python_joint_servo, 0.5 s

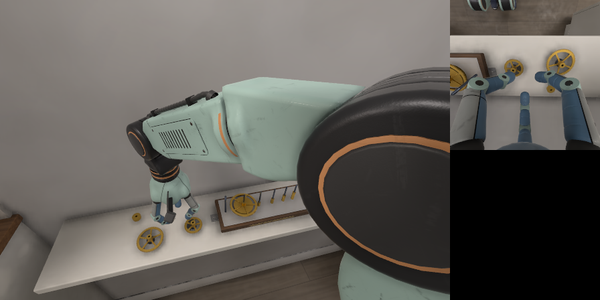R joints -33 12 97 -8 63 -23, 389 242 97, 0 -2 -100, 50 86 -2, 40, tips 0 -28 147, 24 14 146, -24 14 147. Torso joints 156. Base. Camera 65 190 558, 75 -18 -63, -23 -97 0
arm.servo_j([-0.579, 0.204, 1.690, -0.139, 1.102, -0.408])
arm.gripper.move(0.040)
arm.move_thumb(0.000, -0.028, 0.147)
arm.move_index(0.024, 0.014, 0.146)
arm.move_middle(-0.024, 0.014, 0.147)
torso.move(0.156)
base.move(0.000, 0.000, 0.000)

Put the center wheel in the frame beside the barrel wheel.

arm.servo_j([-0.719, 0.361, 1.604, -0.156, 1.037, -0.253])
arm.move_middle(-0.025, 0.014, 0.146)
